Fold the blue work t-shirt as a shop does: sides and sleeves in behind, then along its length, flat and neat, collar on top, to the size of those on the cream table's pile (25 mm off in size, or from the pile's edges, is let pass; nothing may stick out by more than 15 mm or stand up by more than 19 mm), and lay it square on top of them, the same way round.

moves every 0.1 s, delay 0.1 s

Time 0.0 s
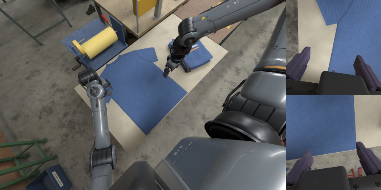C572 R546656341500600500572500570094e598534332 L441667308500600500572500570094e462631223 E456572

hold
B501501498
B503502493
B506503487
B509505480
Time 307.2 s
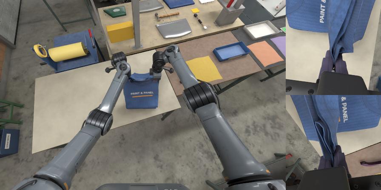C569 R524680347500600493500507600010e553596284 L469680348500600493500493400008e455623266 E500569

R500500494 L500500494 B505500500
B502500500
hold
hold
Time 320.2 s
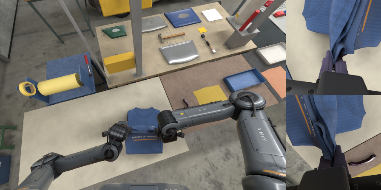C569 R529684263500599516500484599010e595598278 L475683264500599515500515401008e400639219 E500569

R500506507495500500500e504492502 L500506507495500500500
R500507508494500500500e504492502 L500507508494500501500
R500508510492500501500e504490502 L500509510493500501500
R500509511491501501500e503493501 L500510511492500500500
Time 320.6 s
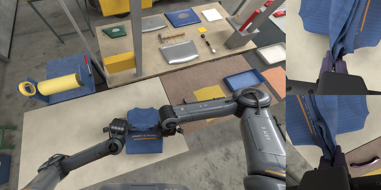C569 R529686267500600508500492600010e596594279 L475686267500600508500508400008e407643217 E500569

R501510511491500500500 L500511511491500500500
R500511511491500500500 L500510511491500500500
R500511511491500500500 L500510512491500500500e523506501
R500511511491500500500 L500511512492500500500e525506499
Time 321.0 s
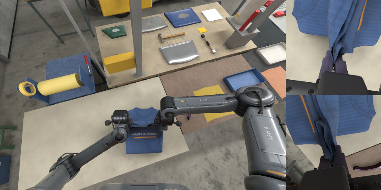C569 R530691271500600494500506600010e597593280 L475691272500600494500494400008e417646218 E500569

R500511511492500500500 L500512511492500500500e524505502
R500512511492500500500 L500512511492500500500e524504502
R500512511492500500500 L500512511492500500500e526504501
R501513510491500500500 L500513510492500501500e527503501
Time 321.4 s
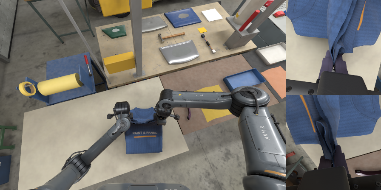C569 R529696276500598481500519598010e594595280 L475696277500598481500481402008e428649218 E500569

R500513510491500500500 L500513510492500501500e526501504
R500513511492501500500 L499513510492500500500e523500508
R500513511493500500500 L499513511492500500500e520499512
R500513510493500501500 L500513511493500500500e517497515
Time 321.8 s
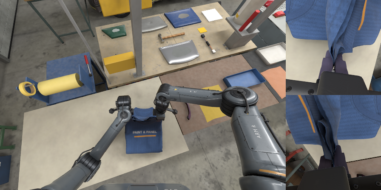C569 R530702281500595468501532595010e588597281 L475702282500595468500468405008e439649220 E500569

R500513510493500500500 L500513510493500500500
R501514510493500500500 L500514510493500500500
R500515510493500500500 L500514510493500500500
R501514509493500500500 L501513509494500500500
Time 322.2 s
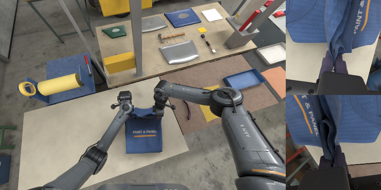C569 R530708286500591458500542591010e579601282 L475708286499591457500457409008e446647228 E500569

R500512508494500500500 L500512508495500500500
R500511507495500500500 L500511508495500500500
R500510505495500499500 L500509506496500500500
R500508505496500499500 L500507505497500500500
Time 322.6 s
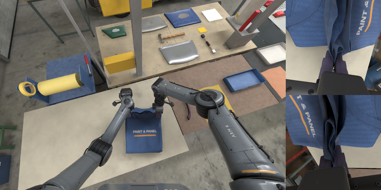C569 R530714289499586449500551586010e565605281 L475714290500586449500449414008e452644236 E500569

R499506503498500500500 L500506503497500500500
R500504502499500500500 L501504503
R501502502499500500500
hold
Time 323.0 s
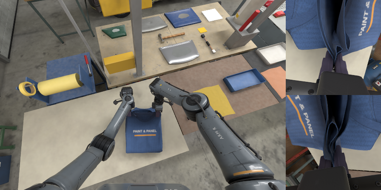C569 R530717291500584446501554584010e555608279 L475717292500584446499446416008e455642240 E500569

L499500500
L500500500499500500500
hold
R500499500
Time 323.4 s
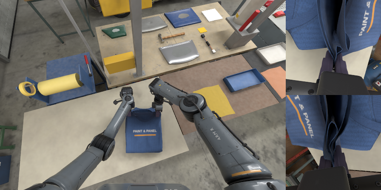C569 R530717291500584446501554584010e553609279 L475717292500584446500446416008e455642241 E500569

hold
hold
hold
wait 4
R500501501 L500501501
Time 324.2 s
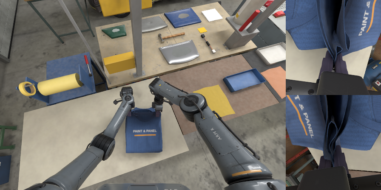C569 R530717291500584446501554584010e554608279 L475717292500584445500445416008e455642241 E500569

R500501502e496499500 L500501503
R500502504501500500500 L500502505501500500500
R501503506 L500503505502500500500
R501504506501500500500 L500503505
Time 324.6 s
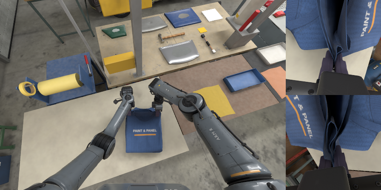C569 R530717292499584446501554584010e552608279 L475717293500584446500446416008e455641242 E500569

R500503506501499500500 L500503506501500500500
R501503507 L501503507502500500500
R500504506502500500500 L501503507502500500500
R500504505 L500504506
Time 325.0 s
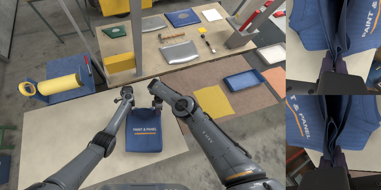C569 R530719295500585448500552585010e546610277 L475719296499586448500448414008e456640244 E500569

R502503507 L501503506501500500500
R499502505501500500500 L500502505502500500500
R499501503 L499502503
hold
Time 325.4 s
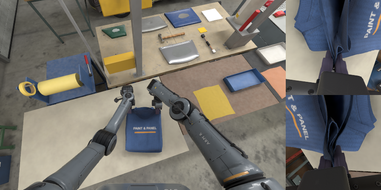C569 R530720297500586449500551586010e544611275 L475720298500587450500450413008e457639246 E500569

hold
hold
hold
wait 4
R500503500e501503501 L500503500e501502501
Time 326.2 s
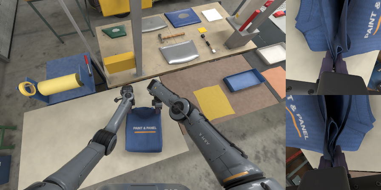C569 R530720298500586450500550586010e544611275 L475720298500587450500450413008e457638246 E500569

R500511500e501510501 L500510500e501510501
R501518500e500518500 L501518500e500517501
R500522500e498522499 L500522500e501520501
R499521500e499521499 L500521500e500521500
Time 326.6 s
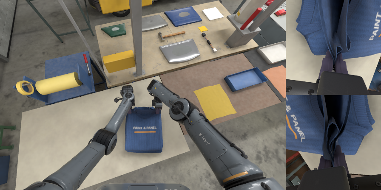C569 R530721298500586450500550586010e544610275 L476721298500587450500450413008e458637246 E500569

R500517500e501517501 L500516500e499520499
R501509500e502509502 L500509499e499512499
R501503499e501503500
hold
